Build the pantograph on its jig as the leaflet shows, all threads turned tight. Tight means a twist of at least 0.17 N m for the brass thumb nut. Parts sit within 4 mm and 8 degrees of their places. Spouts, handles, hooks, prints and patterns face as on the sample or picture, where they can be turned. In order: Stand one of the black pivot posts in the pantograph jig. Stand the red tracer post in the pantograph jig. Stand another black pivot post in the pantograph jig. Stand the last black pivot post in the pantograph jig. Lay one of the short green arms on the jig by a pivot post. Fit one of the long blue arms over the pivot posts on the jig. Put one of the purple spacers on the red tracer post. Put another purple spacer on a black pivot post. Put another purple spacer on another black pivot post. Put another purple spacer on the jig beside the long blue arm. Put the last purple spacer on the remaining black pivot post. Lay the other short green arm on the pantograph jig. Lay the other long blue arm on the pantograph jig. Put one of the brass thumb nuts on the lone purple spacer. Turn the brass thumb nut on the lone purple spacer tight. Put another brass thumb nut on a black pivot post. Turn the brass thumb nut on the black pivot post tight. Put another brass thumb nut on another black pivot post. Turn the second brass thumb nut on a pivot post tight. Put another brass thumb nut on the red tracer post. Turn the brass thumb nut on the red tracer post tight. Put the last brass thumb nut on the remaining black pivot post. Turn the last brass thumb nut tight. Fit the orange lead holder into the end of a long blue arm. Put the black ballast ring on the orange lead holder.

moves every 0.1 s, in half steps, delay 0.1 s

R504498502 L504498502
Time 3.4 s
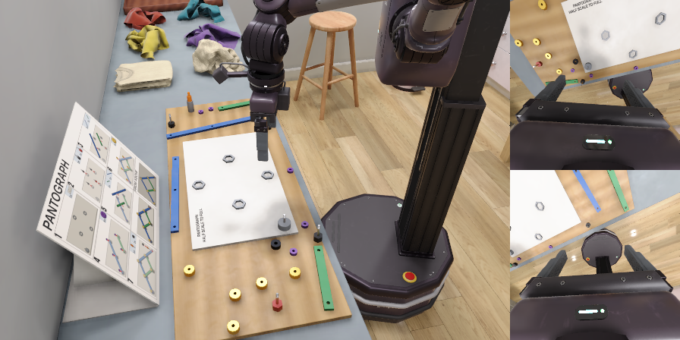C539 R507622535500600500515500599110e573529582 L504628428500600500515500599110e579544424

B503503505
B509511518
B518522535
B525532549
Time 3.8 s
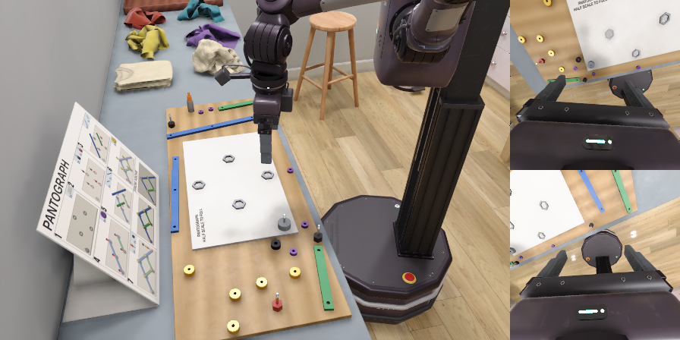C539 R505621530500600500511501599110e570529579 L505627422500600500512500599110e579544422

B530539559
B532542564
R506498499 B532542564
B528537557
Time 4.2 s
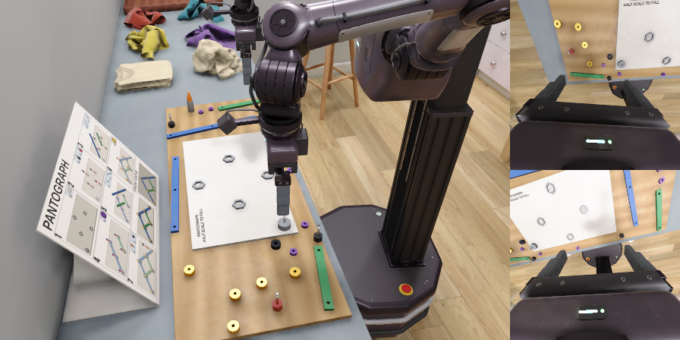C539 R489622486500600500491500600110e543529548 L512629381500600501491500600110e586544397

B523529546
B515519531
B507509514
L501494510
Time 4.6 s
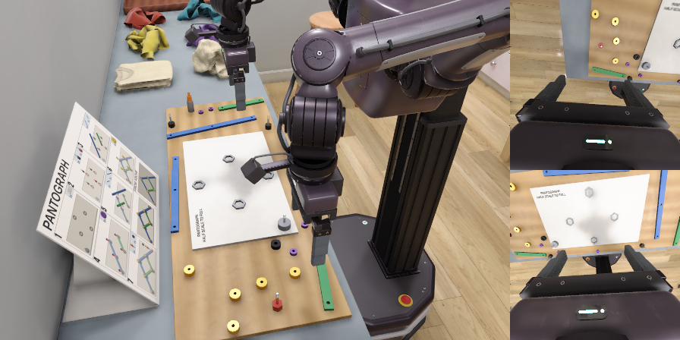C539 R486622465500600501480499598110e534529534 L520629363500600501481499598110e592544387

hold
hold
hold
hold
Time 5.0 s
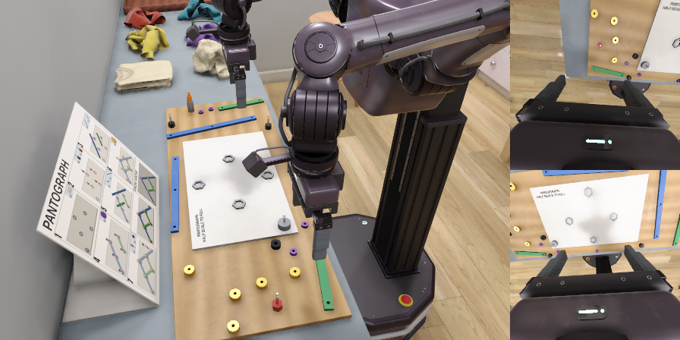C539 R487622467500600500481500598110e533529533 L520628365500600500481500598110e591544387

hold
hold
hold
hold
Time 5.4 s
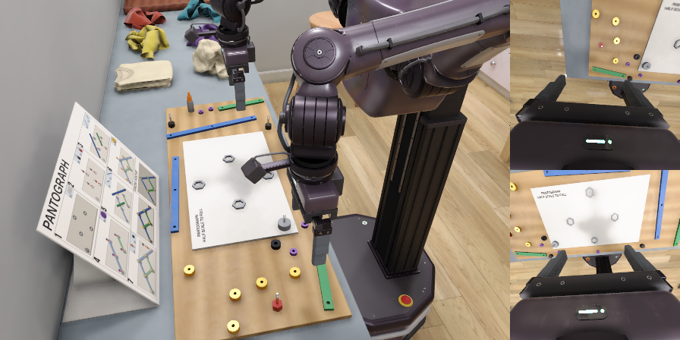C539 R486622466500600500481500598110e533529533 L519628364500600500481500598110e591544386

hold
hold
R501502501e493496493 L501500501e494496494
Re489490491 L503500503e494492491
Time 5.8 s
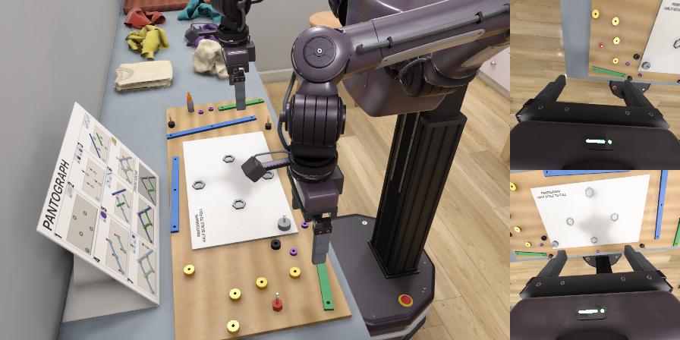C539 R486622466500600500481500598110e533529533 L519628364500600500481500598110e591544386

Re487484490 Le493488490
Re486482489 Le492484489
Re483478488 Le492482486
Re482476487 Le492480486
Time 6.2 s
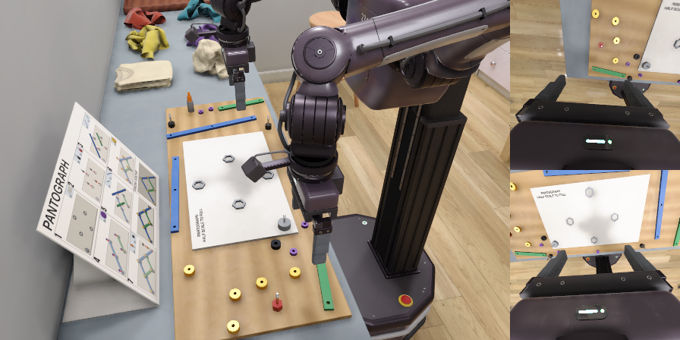C539 R486622466500600500481500598110e531525532 L519628364500600500481500598110e591541384

Re482476487 L501500501e489478486
Re483476486 Le489478486
Re483476486 Le490478487
Re483478486 Le490478487
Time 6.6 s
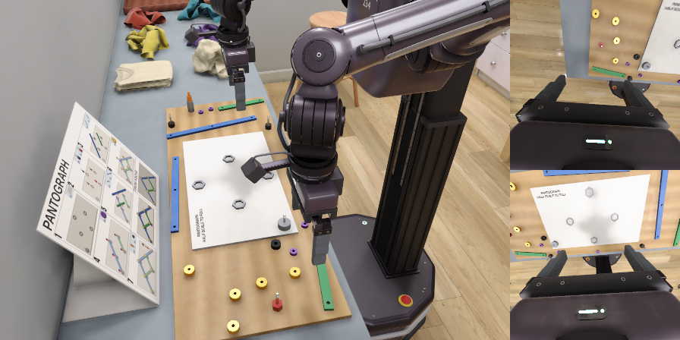C539 R486622466500600500481500598110e528519530 L519629364500600500481500598110e590536382

R503498503e483480486 Le490482487
Re486484489 L503496503e490484490
Re489488489 Le490486493
Re492492491 Le492490494
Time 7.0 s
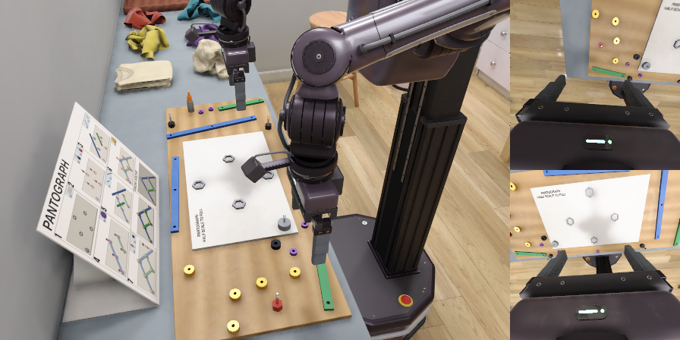C539 R486622466500600500481500598110e525514528 L519629364500600500481500598110e589532379

R501496501
hold
hold
R501498504
R501498504
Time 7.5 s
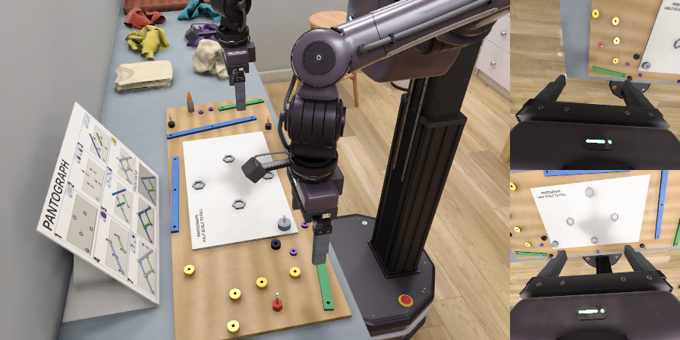C539 R486622466500600500481500598110e524513527 L519629364500600500481500598110e588530378

hold
hold
L503496500
L506496497
L509498492500498503500
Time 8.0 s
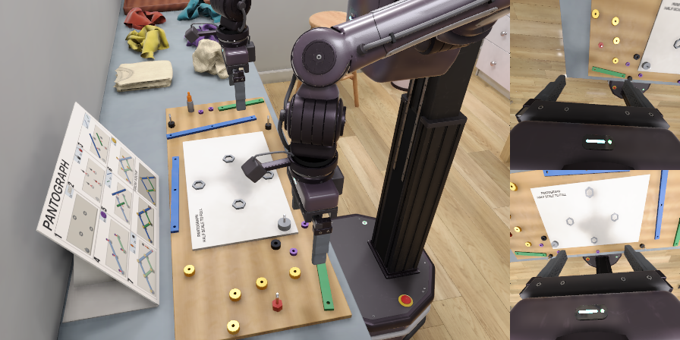C539 R486622466500600500481500598110e524513527 L519628364500600500481500598110e589530378

L513500487500496503500
L517500483500494503500
L519500479501494504500e521518488
L521504479500496506500e527526485
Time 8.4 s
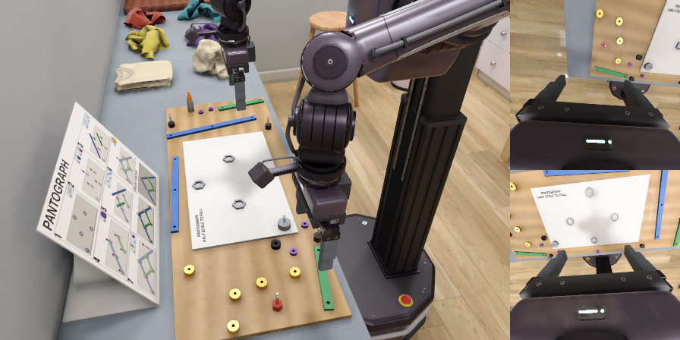C539 R486622466500600500481500598110e524513527 L522629361498600500478499598110e592531378

L524510479501496504500e527528488
L526514480503494506500e526530489
L526516480503494506500e528534489
L524522485504498504500e526542486
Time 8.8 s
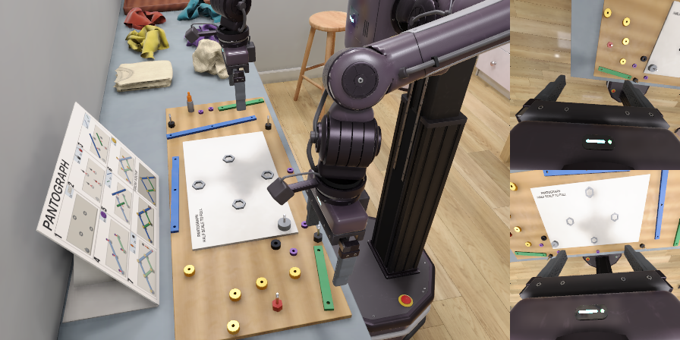C539 R486622466500600500481500598110e524512527 L526631356494600502474496597110e599537375

L523528492506500503500e521548485
L517532497506500503500e519550485
L513536504507502504500e513556485
L507538510507506504500e509556486
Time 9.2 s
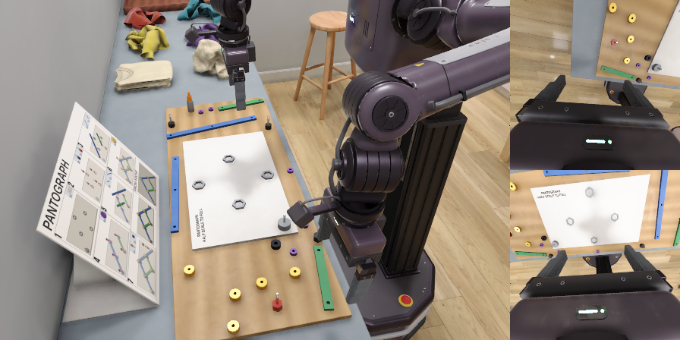C539 R486622466500600500481500598110e524513527 L531637353491599506474492596110e605547373

L500540517506510503500e500556486
L493540521506512503500e492556486
L486538525504514501500e486556486
L481536529504516501500e476554487
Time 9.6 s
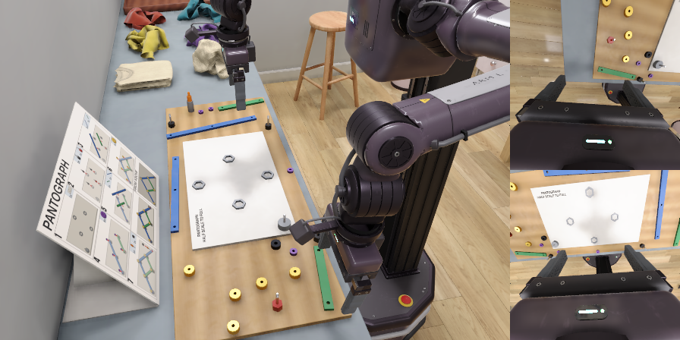C539 R486622466500600500481500598110e524513527 L530647356489599512481486597110e606558370

L476532532503520500500e470548487
L473526529500522500500e463540488
L470520529500524500500e459534490
L469514528497524500500
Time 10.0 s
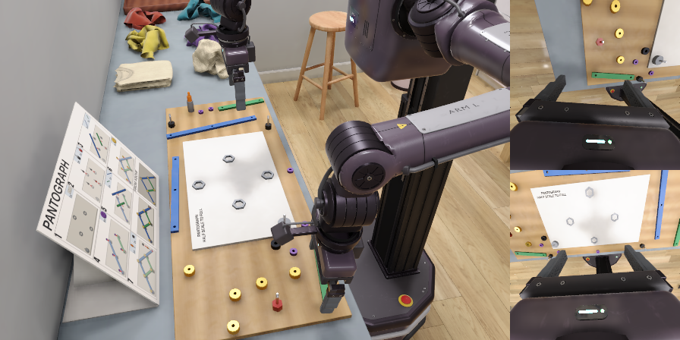C539 R486622466500600500481500598110e524513527 L525654362491598516495484599110e601568368

L467510524496524499500
Re499504493 L469504519493524499500e456518495
L470500515493524499500e458510497
L469492511490524498500e455502494
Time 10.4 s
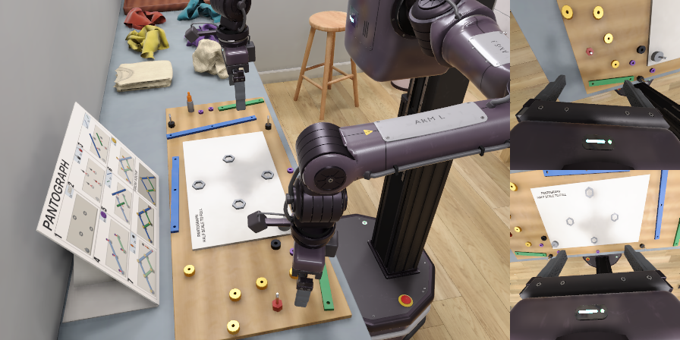C539 R486622466500600500481500598110e524512527 L518657366495599515513486598110e593573366

L472490508490522498500e459498498
L476488504490520498500e465494498
L482488501490518498500e469494500
L483486500490514498500e472492500
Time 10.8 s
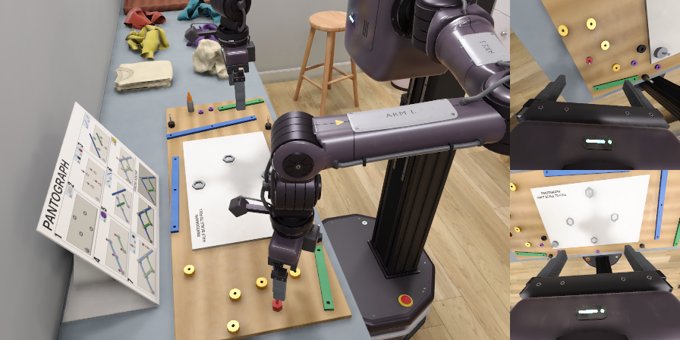C539 R486622466500600500481500598110e524512527 L511656368498600508530492595110e584573366

L487488498490512498500e475492500
L489488497493510499500e479492501
L490490498494508500500e482494501
L494492500e489496503
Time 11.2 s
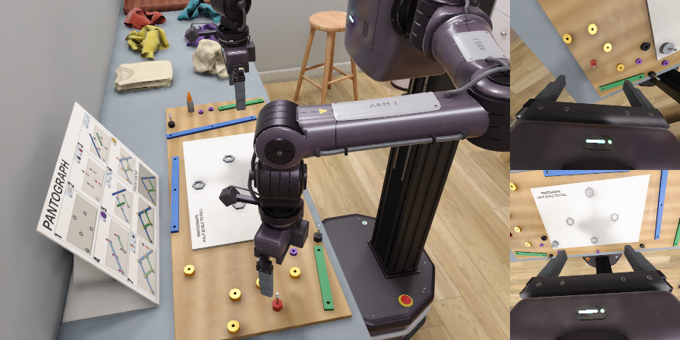C539 R486622466500600500481500598110e524512527 L507653367500600502540499592110e579571366

L501496501497502500500
L501496501
hold
hold
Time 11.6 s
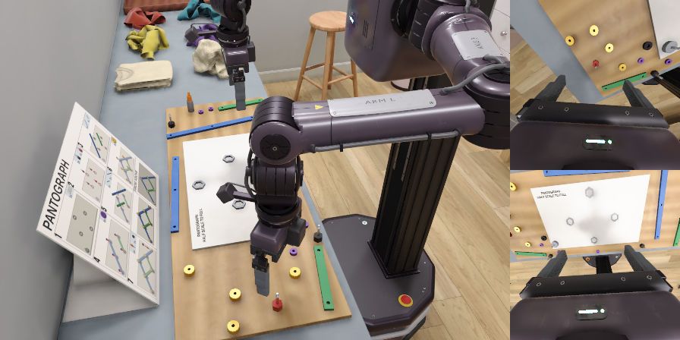C539 R486622466500600500481500598110e524512527 L507653366500600500541500591110e579570366

hold
hold
L503498503
L504496504
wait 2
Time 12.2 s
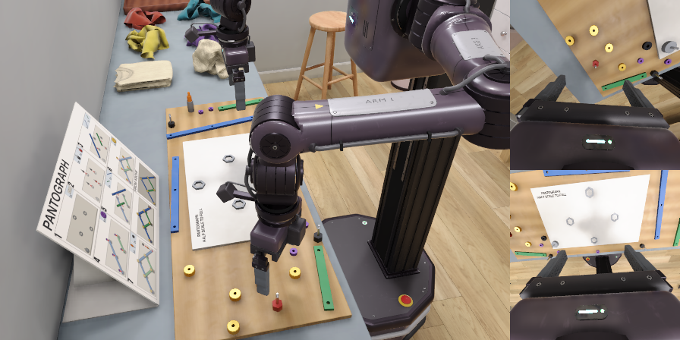C539 R486622466500600500481500598110e524512527 L507653367500600500541500591110e579570366

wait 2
R503498503500502500500
R501500504500506500500
R503502506500510500500
R501502507499514499500
R501502510497520500500
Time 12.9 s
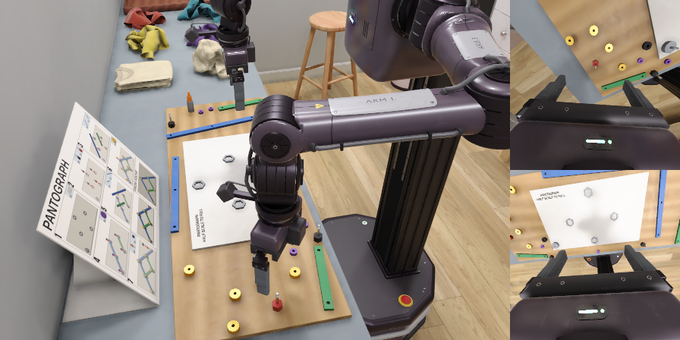C539 R486622467500600500486500599110e523513528 L507653367500600500541500591110e579570366

R501504510497526500500
R503504511499530499500
R501506513499534499500e489506506
R503508514499538499500e489504508 L503498503
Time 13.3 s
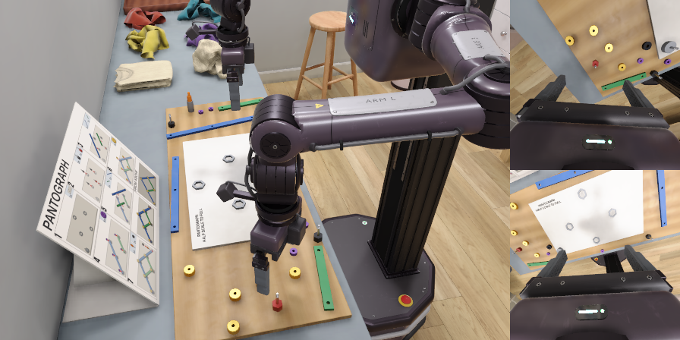C539 R486624468501600499507501600110e520513531 L507653367500600500541500591110e579570366

R503508517499542499500e484506513
R503508517497546497500e483508517
R503510520497550497500e481510518
R503512523499554499500e480512520
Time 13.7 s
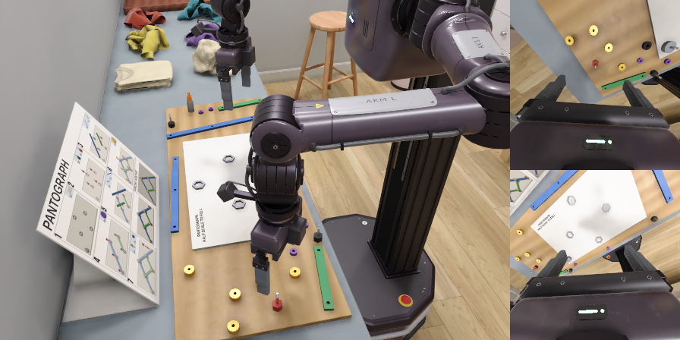C539 R486625471502600497536502593110e518514534 L507653367500600500541500591110e579570366

R503512523500558497500e480512520
R504512524499560496500e480512522
R505512526499564496500e480514525
R505514526499568496500e480516525
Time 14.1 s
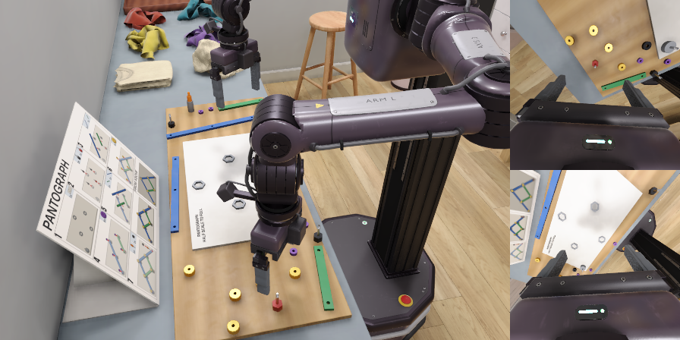C539 R487628476503600495572502569110e514516540 L507653367500600500541500591110e579570366

R505516528500570494500e478516527
R507516530500572494500e478518527
R508516531501574496500e478518529
R510516533503574494500e480520531
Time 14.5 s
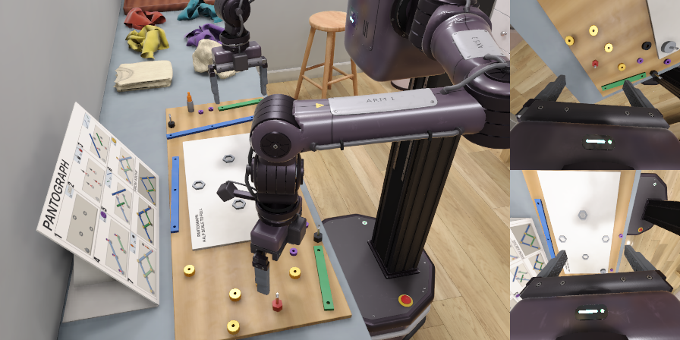C539 R487632481503600493598498522110e510519547 L507652367500600500541500591110e579570366

R507516533501576493500e481522532
R508516534501578493500e481522532
R509516535503578494500e484522532
R512518535503580494500e484524532
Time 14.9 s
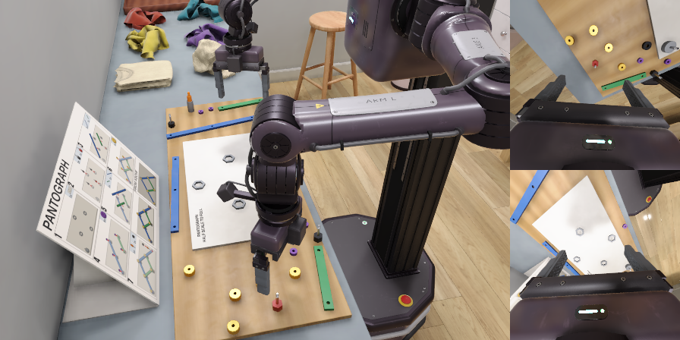C539 R489636488504600492593493464110e506523555 L507653367500600500541500591110e579570366

R512516535503580494500
R512516535503580494500
R514518537506578494500
R514516537506578494500
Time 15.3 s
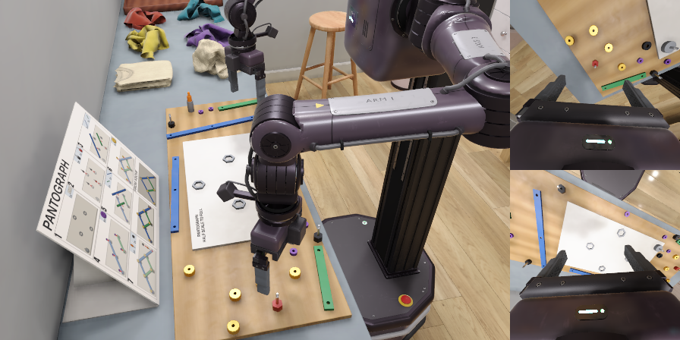C539 R491640496504600492555491417110e503529564 L507653367500600500541500591110e579570366

R514514537504578496500
R514514537504576496500
R515516536504574496500
R515514536504572496500
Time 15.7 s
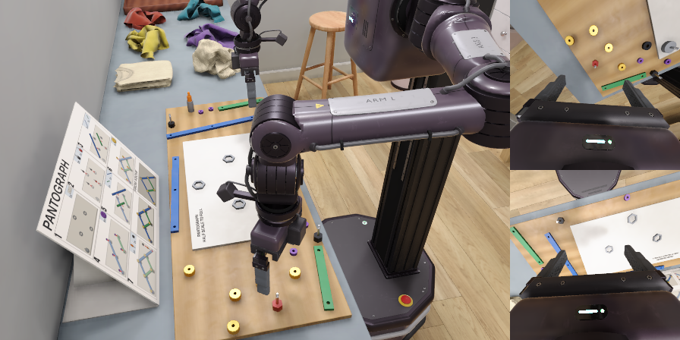C539 R494644503504600494498494400110e501534571 L507653367500600500541500591110e579570366

R515514536503572497500
R515512536504568499500
R515512533506566497500
R514510531504564499500
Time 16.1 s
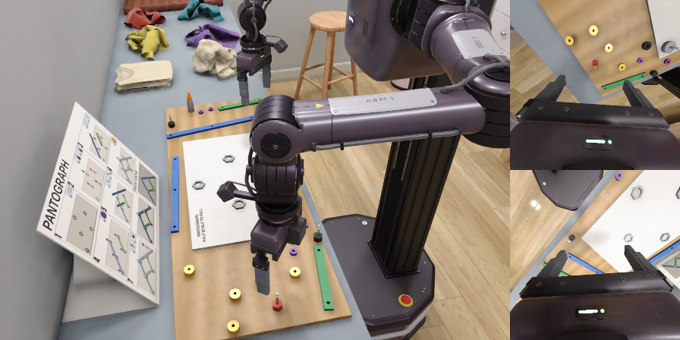C539 R497647511503600495446497416110e501540579 L507653367500600500541500591110e579570366

R515510530504560499500
R515510530504558499500
R514508528503554500500e503526525
R512506527503550500500
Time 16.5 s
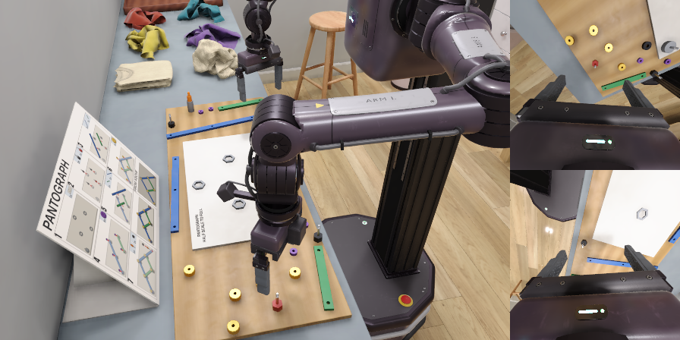C539 R500649517502600497414500449110e502544584 L507653367500600500541500591110e579570366

R511506526503546500500
R511506523503544500500
R512506521503540500500
R510504518501536501500
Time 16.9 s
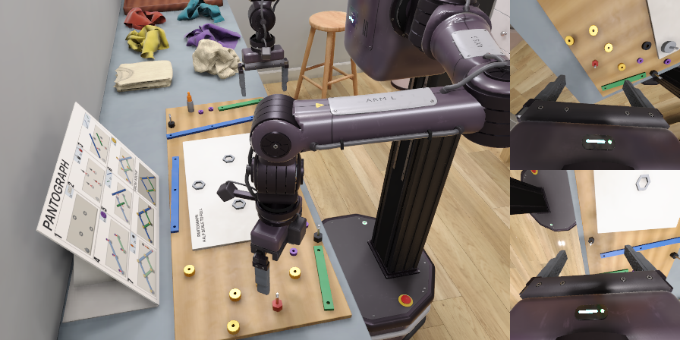C539 R502651522501600498401501484110e503548590 L507653367500600500541500591110e579570366

R508504517501530501500
R508504517501526499500e504516513
R508502514501522499500e503516511
R507502510501518501500
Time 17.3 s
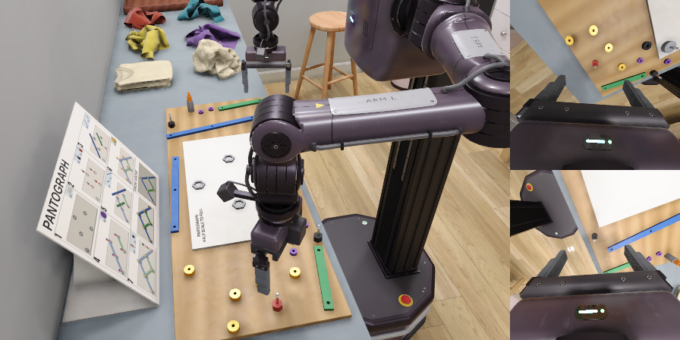C539 R504652526500600499400501509110e505551593 L507653367500600500541500591110e579570366

R504500507501514501500
R503500506500510500500
hold
R501500504
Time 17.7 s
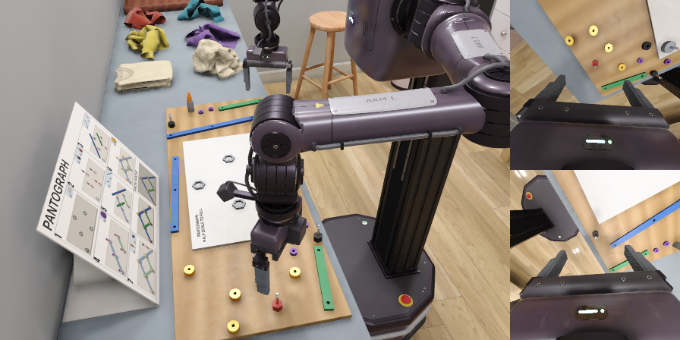C539 R504652527500600500402500520110e505552594 L507653367500600500541500591110e579570366

hold
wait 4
R503498503
hold
hold
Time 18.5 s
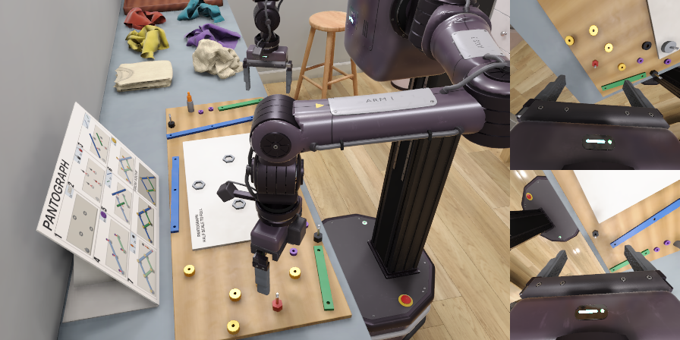C539 R505652528500600500402500520110e505552595 L507653367500600500541500591110e579570366

R503502503500500500460 L501502501500500500460
R503520503500500500460 L501518501500500500460
R503542503499500501460 L501540504500500500460
R501568504e483546491 L500566503
R501582504500500500460e480562491 L500580503
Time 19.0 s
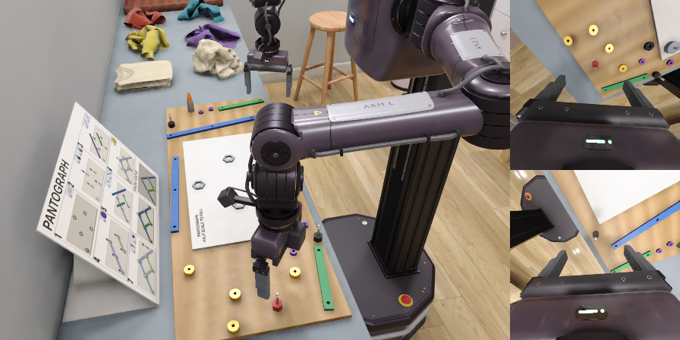C539 R505657528500600500402500520102e504555594 L507657367500600500541500591110e578571366

R503570503500500500460 L503568503500500500460
R501546501499500501460 L501546501500500500460
R503522503 L504522501499500501460
hold
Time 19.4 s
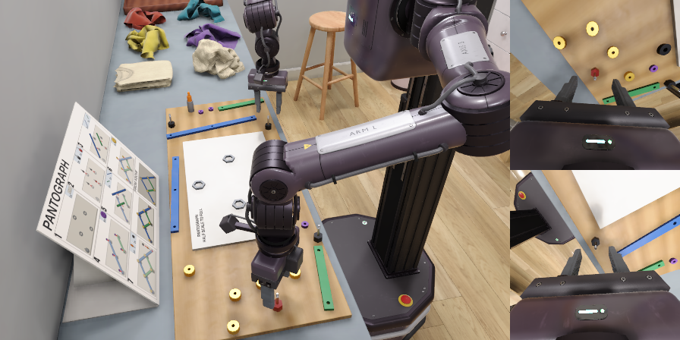C539 R505672528500600500402500520037e501566592 L507673367501600500541499591051e575574367

hold
hold
hold
hold
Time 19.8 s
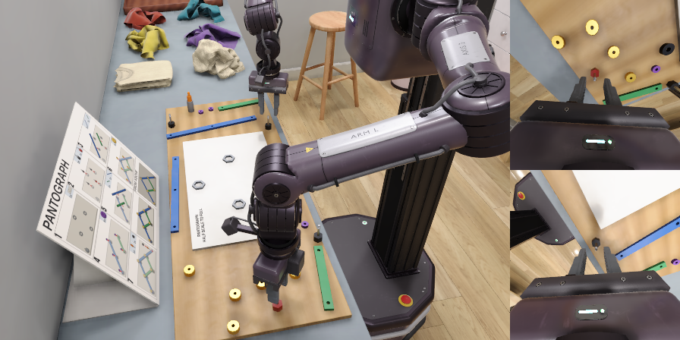C539 R505673528500600500402500520033e501566592 L507673367500600500541500591032e575574367

R500500500
L500496500
hold
L500498503
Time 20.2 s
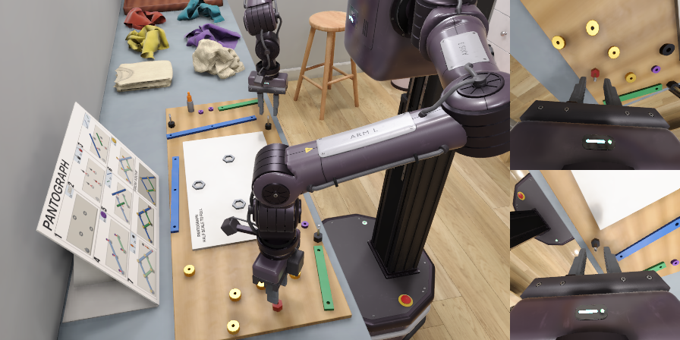C539 R505673528500600500402500520033e501566592 L507673367500600500541500591032e575574367

hold
hold
R500512503500496500500
R500524503500492500500e496522496
R499536501500492500500e496536499
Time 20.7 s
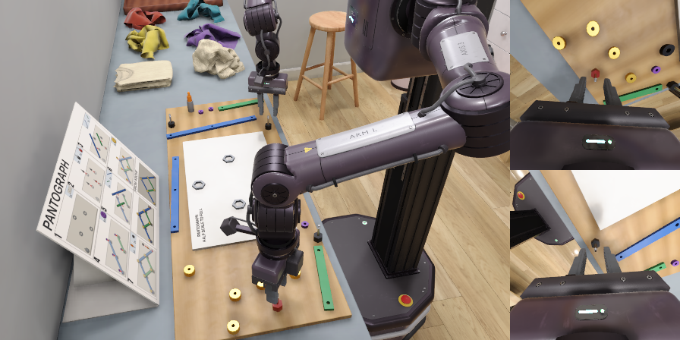C539 R505674528500600500402500519033e500566591 L507673367500600500541500591032e575574367

R500544503500494500500e499540496
R500538503500496500500e494526494
R501526501
R501512501
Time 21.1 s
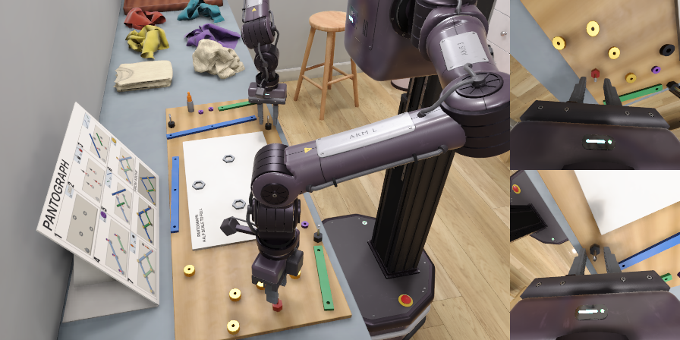C539 R504682528500600500401500514033e500573591 L507673367500600500541500591032e575575367

hold
hold
R503498503500500500467
hold
hold
